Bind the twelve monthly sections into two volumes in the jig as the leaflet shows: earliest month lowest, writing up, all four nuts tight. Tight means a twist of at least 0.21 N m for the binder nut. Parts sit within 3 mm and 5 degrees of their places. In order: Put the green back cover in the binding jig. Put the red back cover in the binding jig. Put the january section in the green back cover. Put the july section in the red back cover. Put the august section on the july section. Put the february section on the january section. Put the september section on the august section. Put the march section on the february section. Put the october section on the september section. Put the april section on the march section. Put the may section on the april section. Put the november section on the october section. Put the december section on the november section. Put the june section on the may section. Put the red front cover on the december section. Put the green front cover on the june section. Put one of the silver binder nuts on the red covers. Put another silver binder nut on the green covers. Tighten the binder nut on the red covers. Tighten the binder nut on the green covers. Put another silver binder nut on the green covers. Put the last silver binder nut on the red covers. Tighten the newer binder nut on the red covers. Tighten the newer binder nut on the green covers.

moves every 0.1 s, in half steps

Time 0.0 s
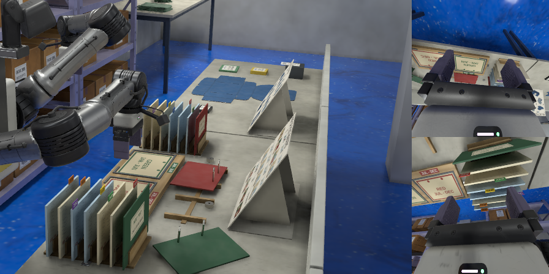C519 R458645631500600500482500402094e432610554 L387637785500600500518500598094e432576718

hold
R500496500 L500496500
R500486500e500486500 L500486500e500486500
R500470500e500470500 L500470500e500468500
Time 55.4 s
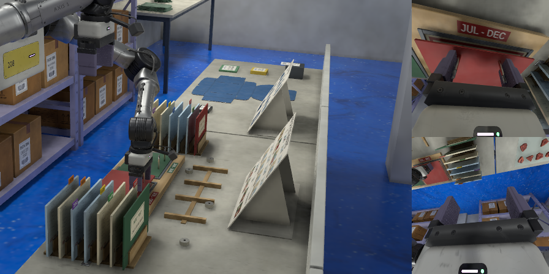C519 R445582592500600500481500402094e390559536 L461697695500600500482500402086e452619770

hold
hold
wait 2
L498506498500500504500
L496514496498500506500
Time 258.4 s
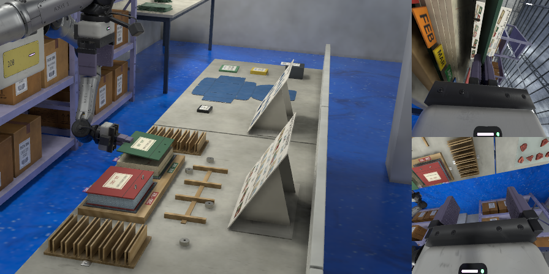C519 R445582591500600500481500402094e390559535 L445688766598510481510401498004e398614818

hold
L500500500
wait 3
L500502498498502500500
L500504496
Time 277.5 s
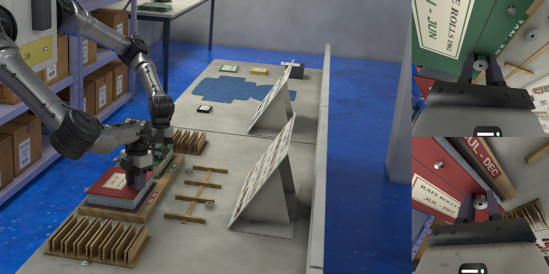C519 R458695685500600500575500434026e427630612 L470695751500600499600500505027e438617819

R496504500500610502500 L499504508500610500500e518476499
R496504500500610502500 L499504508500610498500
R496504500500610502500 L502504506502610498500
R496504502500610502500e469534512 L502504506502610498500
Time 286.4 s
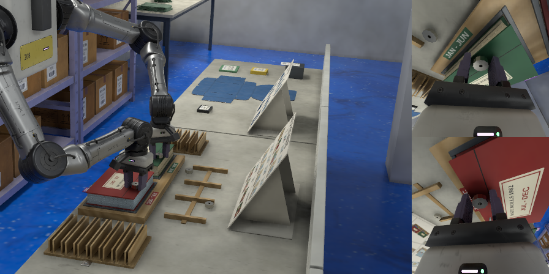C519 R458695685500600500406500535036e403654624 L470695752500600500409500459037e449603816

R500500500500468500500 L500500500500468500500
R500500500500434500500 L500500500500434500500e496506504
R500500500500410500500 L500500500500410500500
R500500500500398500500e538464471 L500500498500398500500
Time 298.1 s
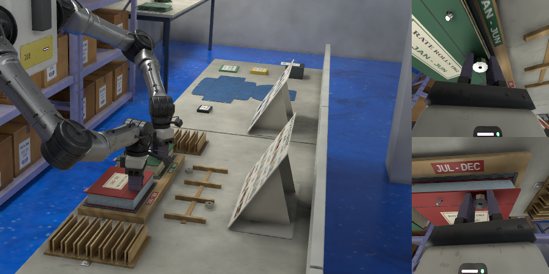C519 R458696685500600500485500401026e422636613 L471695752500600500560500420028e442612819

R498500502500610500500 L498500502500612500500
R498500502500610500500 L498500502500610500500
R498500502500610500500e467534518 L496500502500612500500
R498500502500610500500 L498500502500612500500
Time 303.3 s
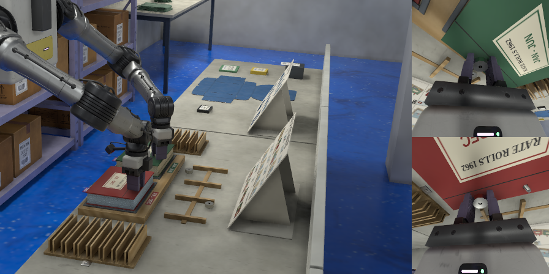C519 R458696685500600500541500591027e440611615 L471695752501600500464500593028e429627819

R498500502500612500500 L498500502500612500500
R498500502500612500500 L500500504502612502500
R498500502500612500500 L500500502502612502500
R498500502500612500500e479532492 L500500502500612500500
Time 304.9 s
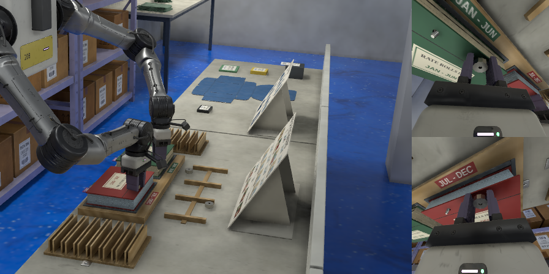C519 R458696685500600500451500413026e419640614 L471696751500600500525499403028e443611818

R498502502500612500500 L498500502500612500500
R498502502500614500500 L498500504500612500500
R498500502500610500500e464534521 L498500504500608500500
R498500502500586500500 L500500504502586500500
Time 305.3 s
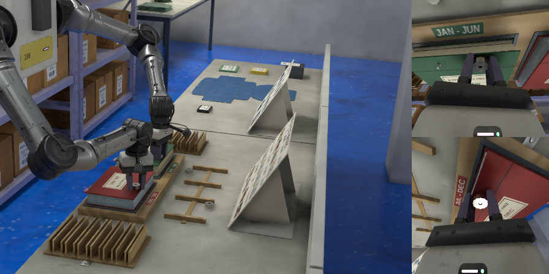C519 R458696685500600500404500472026e411647618 L470696752500600499448500414027e447606817

R498500502500560500500 L502500502502556500500
R498500502500532500500 L502500502500530500500
R498502500500514500500
hold
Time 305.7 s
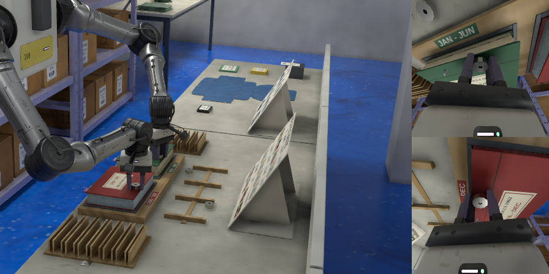C519 R458696685500600500400500491027e409650620 L470696752500600500434500425027e448605817

hold
R498502500500528500500 L500500502500526500500
R498502500500550500500 L500500502500548500500
R498500500500550500500e485514511 L500500502500548500500
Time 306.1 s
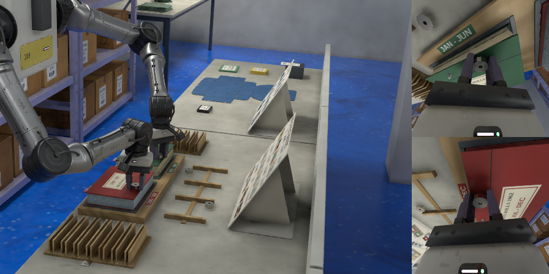C519 R458696685500600500400500508027e407651621 L470696752500600500422500438027e448604816

R498500500500540500500 L502500502500538500500
R498500500500524502500 L502500500502522500500
hold
hold
R498502500500502500519 L500500502500502500519
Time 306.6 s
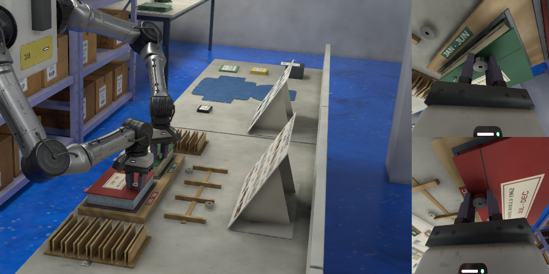C519 R458696685500600500403500526026e405653623 L470696752500600500412500452026e449603816

hold
hold
hold
hold
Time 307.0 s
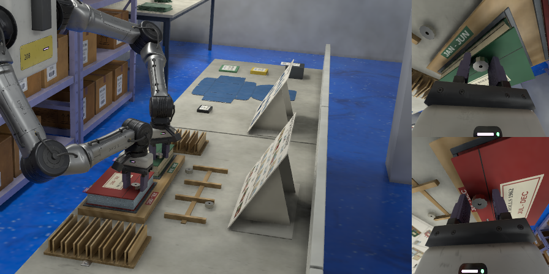C519 R458696685500600500404500527045e405653622 L470696752500600500412500453042e449603816

hold
R500498500 L500498498
R500492500500496500500 L500492498500496500500
R500484500500490500500 L500484500500490500500
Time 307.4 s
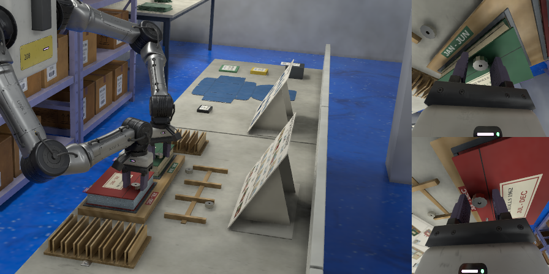C519 R458695685500600500403500525045e405653622 L470695752500600500413500451046e449603816

R500474500500486500500 L500476500500486500500
R500470500500484500500 L500472500500482500500
R502474500500484500500 L500474500500484500500
R502480500500488500500 L500480500500488500500
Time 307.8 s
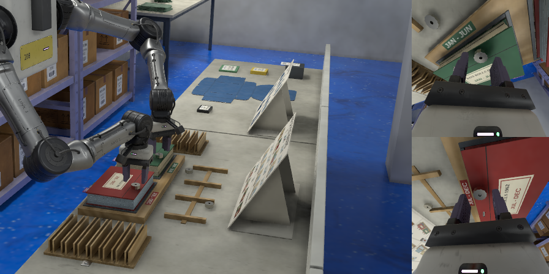C519 R458689685500600500401500514045e407651621 L470689752500600500419500441046e448601818

R500490500500494500500 L500490500
hold
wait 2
B500500501
B500500509
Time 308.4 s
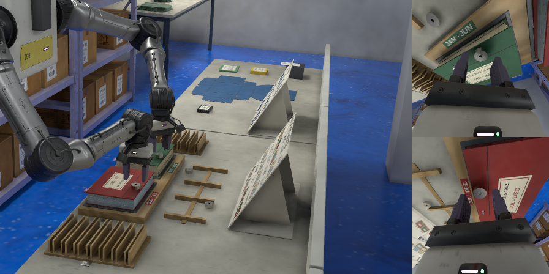C519 R458689685500600500401500512045e408650621 L470688752500600500420500440046e448600818

B500500523
B500500540
B500500554
B500500564
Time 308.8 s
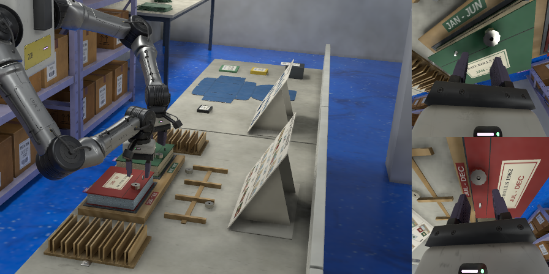C519 R459689696500600500400500501045e417650626 L465688763500600500427500432046e435600827

B500500568
B500500569
B500500565
B500499558
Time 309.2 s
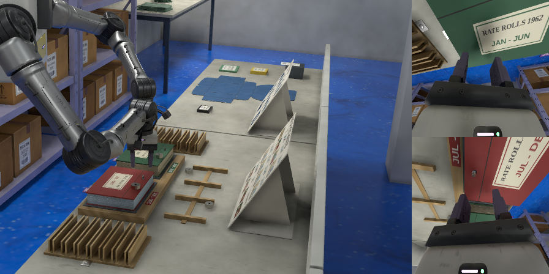C519 R459689716500600500402500481045e431650640 L450688784500600500442500418046e409600840

B500499545
B500500530
B500501514
hold
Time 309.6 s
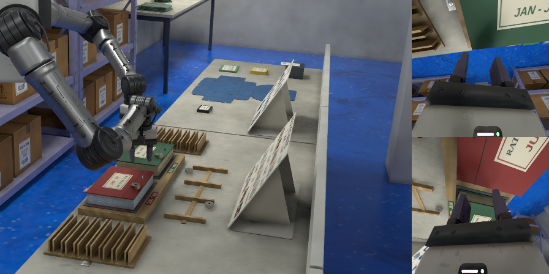C519 R457689726500600500404500472045e437650647 L442688792500600500450500413046e395600844

hold
hold
hold
hold
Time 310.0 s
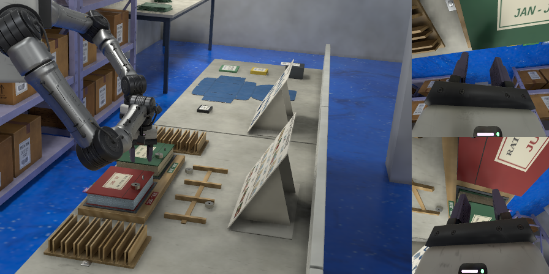C519 R457689726500600500404500472045e437650647 L442688792500600500450500413046e395600844

R509498493 L508498495500498500500
R521494484 L521494488
R540488469500502500500 L542490477498494500500
R557484456500504502500 L558488470498492500500
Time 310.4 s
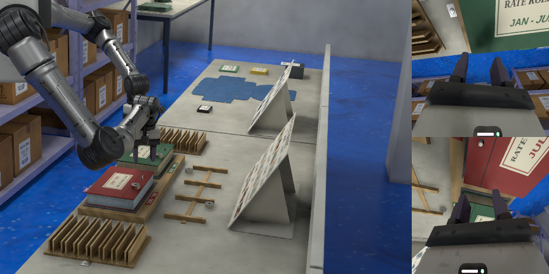C519 R461687723500600500404500472045e438649644 L446687790500600500452499412046e399601842

R572480445500506502500 L573484463498490500500
R581478438500506502500 L583484458498488500500
R585480436500506502500e529468462 L588486456500488500500
R587484438500508502500e530466468 L588490456500488500500
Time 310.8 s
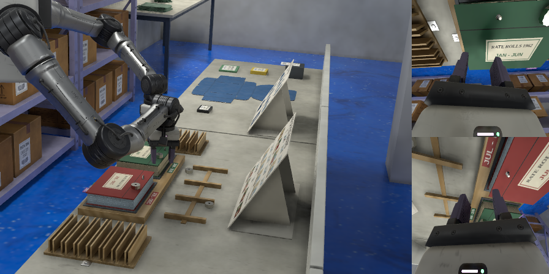C519 R476683712499600500403499476045e444644637 L461684783499600498459498409046e411602834

R589488439498512500500 L588498456500488500500
R589490441498514500500 L585504458500488500500
R587492438498514500500 L582514456502490498500
R585496436498512500500 L580522454502490498500
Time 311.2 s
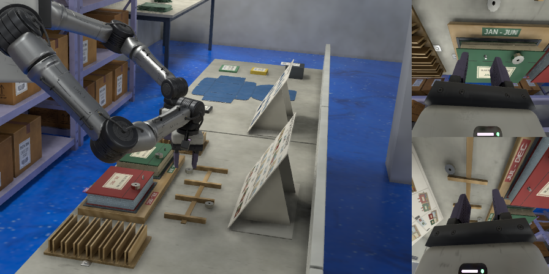C519 R497681698497600499401497486045e449638633 L482685773499600499468499405046e424605820

R577504436500510498500 L572530455502492498500
R566510443502508496500 L559536460502494498500
R547518457 L540538471
R530522472500502496500 L525536482500498498500
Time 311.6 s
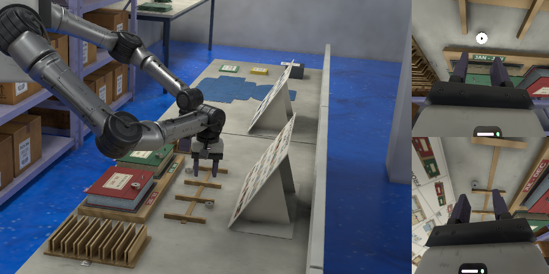C519 R512683686499600500400499491045e452634631 L495692764500600500472500404046e432611804

R515518487 L512526495
R504514496 L504518500
R500508500
hold
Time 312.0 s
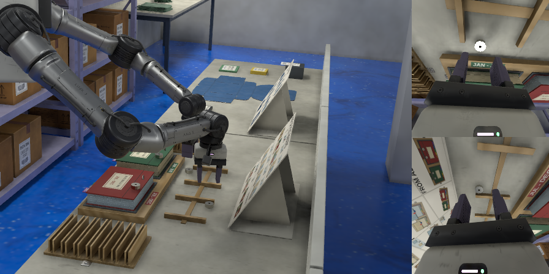C519 R514686684500600500400500492045e452634631 L497696764500600500473500404046e433614800

hold
hold
L500506500500500500490
L500512500
L500524500
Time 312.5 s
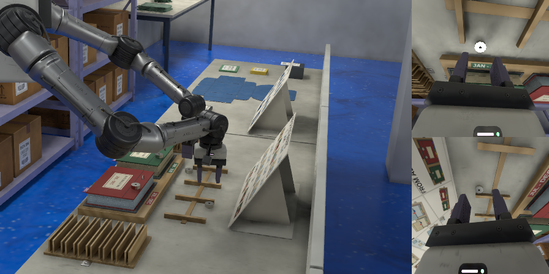C519 R514686684500600500400500492045e452634631 L497697764500600500473500404046e433614799

L500532502
L498538502
L500540500e502516474
L500540500
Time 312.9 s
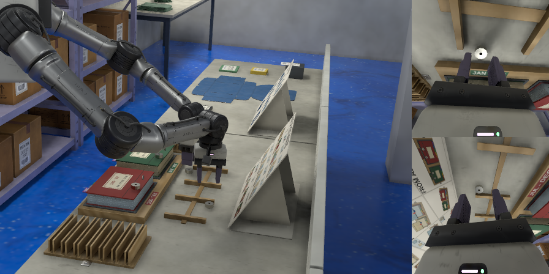C519 R514686684500600500400500492045e452634631 L497705764500600500473500404036e433618795

L502534500
L500530500
L498526500
L500518500
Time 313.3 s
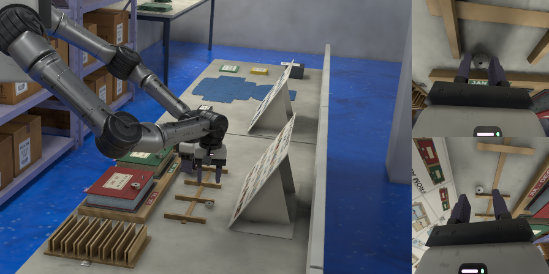C519 R514686684500600500400500492045e452634631 L497712764500600500473500404036e432622790

L500510500
L500504500
L500502500
L500500500502500502465
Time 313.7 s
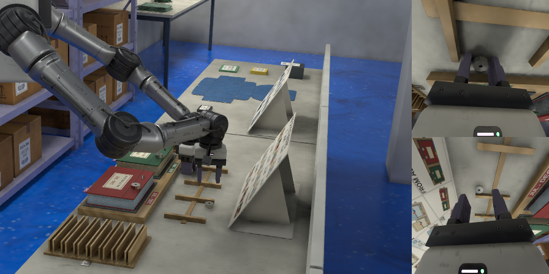C519 R514686684500600500400500492045e452634631 L497713764500600500473500404036e432623788

hold
L502500500500500500500
hold
L500500500
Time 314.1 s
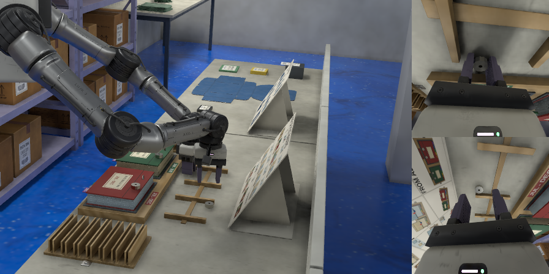C519 R514686684500600500400500492045e452634631 L497713764500600500473500404027e432623788

hold
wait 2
L500492500
L498482500
L496464504500496500500
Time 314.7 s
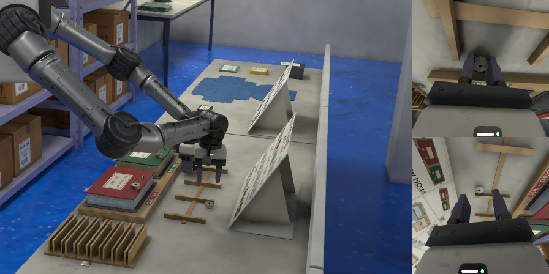C519 R514686684500600500400500492045e452634631 L497712764500600500473500404026e433622790

L490448505500490500500
L479432510500482500500
L465424515500476500500
L448424520500470502500e479450587
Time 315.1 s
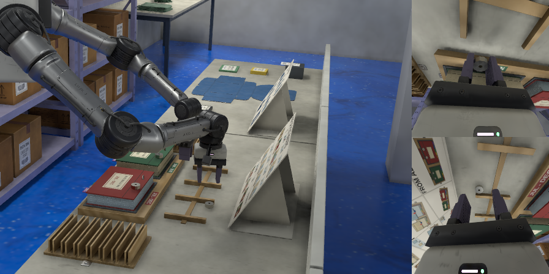C519 R514686684500600500400500492045e452634631 L494700765500600501482501402026e430614804

L436430523498466502500e471452586
L432444523498466502500
L434460521500470502500
L449476512500480502500
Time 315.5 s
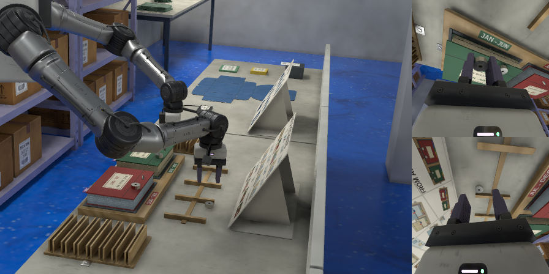C519 R514686684500600500400500492045e452634631 L480686770500600500506500400026e423606820

L465488507500482502500
L484496503500464500500
L496500502500438500500
L500500500500414500500
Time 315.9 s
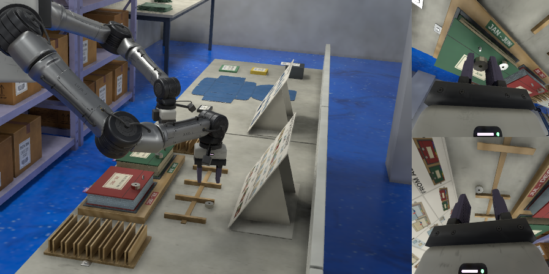C519 R514686684500600500400500492045e452634631 L474684771500600500536500407026e420607824

L500500500500400500500
L500500500500394500500e494514500
L500500502500394500500
L500500502500394500500
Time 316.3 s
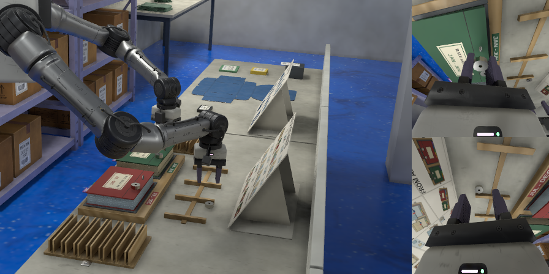C519 R514686684500600500400500492045e452634631 L474684771500600500590500457026e418610824

L498502500500394500500
L498500498500394500500
L500500498500394500500e492516497
L500500500500392502500
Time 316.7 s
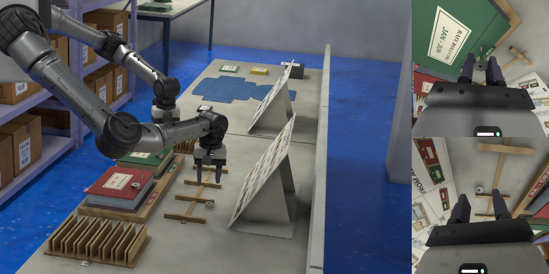C519 R514686684500600500400500492045e452634631 L474684771500600500594500534026e415614824

L500500500500392500500
L498500500500394500500
L500500498500394500500
L500500498500394500500e492518495
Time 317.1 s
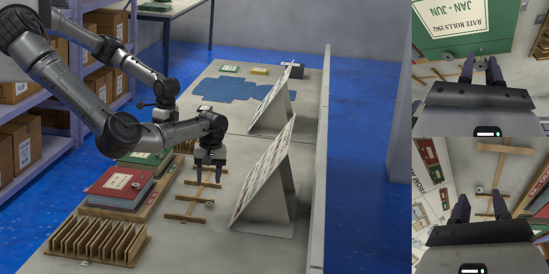C519 R514686684500600500400500492045e452634631 L474684771500600500550500586026e413619823

Re504494496 L500500500500394500500
L500500502500392500500
L500500500500392500500
R500502500 L500500498500392500500
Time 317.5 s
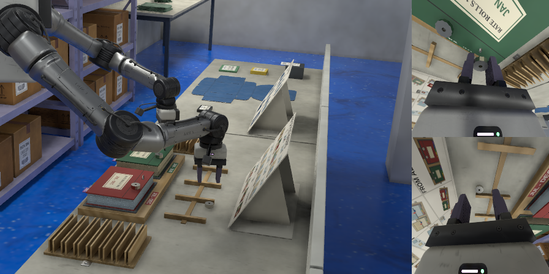C519 R514686684500600500400500492045e452633630 L474684771500600500473500596026e411624821

L500500498500394500500
L500500500500394500500e491522489
L502500500500394500500
L502500500500394500500
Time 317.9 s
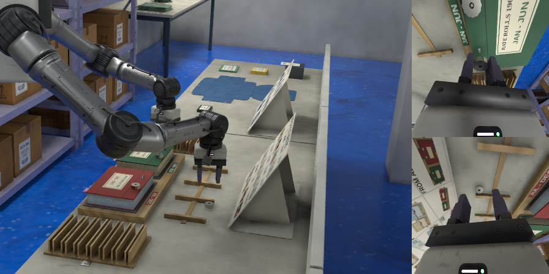C519 R514686684500600500400500492045e452634631 L474684771500600500408500540026e408629819

L500500500502392500500
L500500500502392500500e487526483
L500500498500398500500
L500500500500420500500
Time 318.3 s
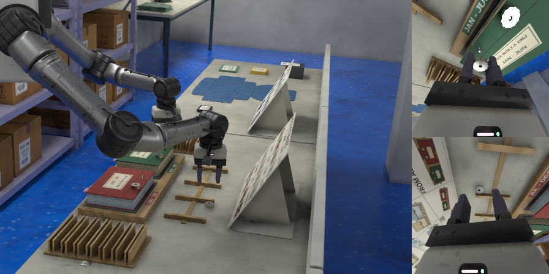C519 R514686684500600500400500492045e452633631 L474684771500600500407500463026e405635815

L500500500500446500500
L500500500500472500500
hold
hold
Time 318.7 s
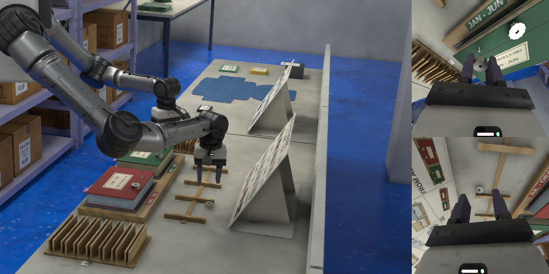C519 R514686684500600500400500492045e452633631 L474684771500600500419500441026e404637813

hold
hold
R501502510
R504506522
R507516537498500498500
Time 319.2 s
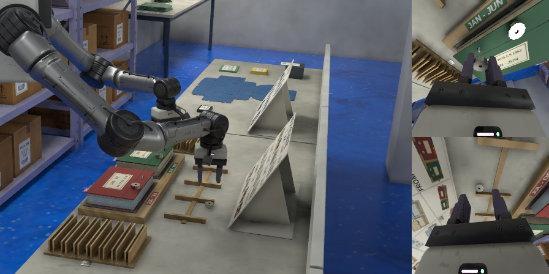C519 R515687687500600500400500492045e453634633 L474684771500600500419500441026e404637813

R509528543
R507536539500502500500
R506536531502502502500
R505528516
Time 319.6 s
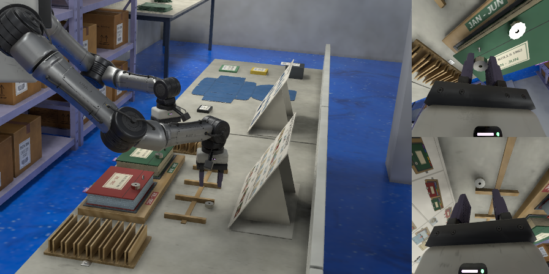C519 R516694695499600500400499493045e454634643 L474684771500600500419500441026e404637813

R502518506
R500508500
hold
hold
R500506500
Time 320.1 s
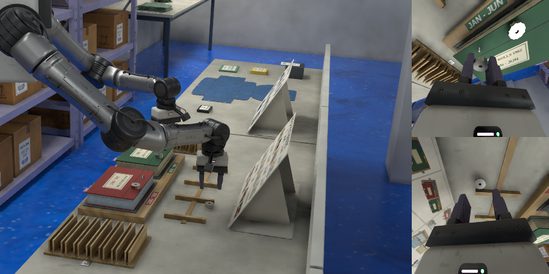C519 R516696695500600500400500493045e454635644 L474684771500600500419500441026e404637813

R500516502
R500530502
R500540502
R500546502
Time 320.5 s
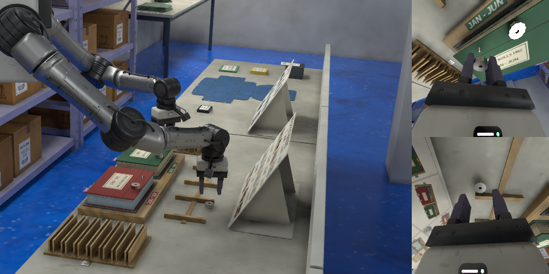C519 R516702695500600500400500493045e453636647 L474684771500600500419500441026e404637813

R500548502
R500544500
R500536500
R500524500
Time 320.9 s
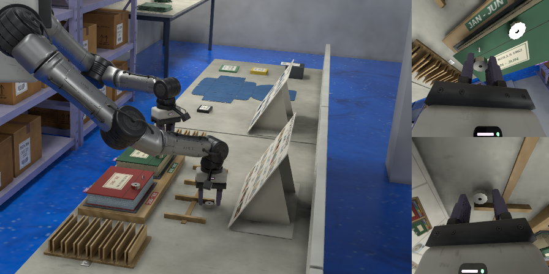C519 R516711696500600500400500493045e452636653 L474684771500600500419500441026e404637813

R500514500
R500508498
hold
R500500500
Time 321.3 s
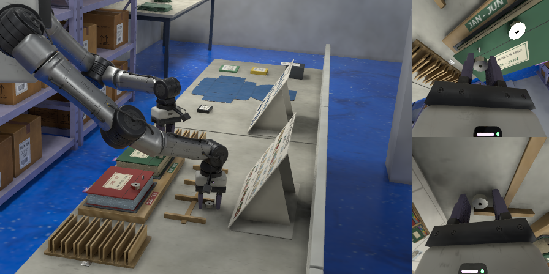C519 R516713695500600500400500493045e452636655 L474684771500600500419500441026e404637813

R500498502500500498460
R500500500500500498460
R500500500500500500460
R500500500
